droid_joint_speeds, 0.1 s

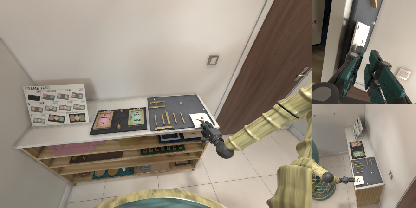R joints 121 52 -4 128 -37 78 -118, 632 -445 55, 98 -3 -22, 22 0 98, 14. Torso joints 713. Base. Head -9 40. Camera 134 -15 721, 75 -11 -65, -15 -99 0

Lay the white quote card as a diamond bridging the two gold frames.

[-0.24, 0.08, 0.06, -0.02, -0.18, 0.24, -0.04, 0.87, -0.003, 0.000, 0.000, 0.00, 0.00, 0.00]
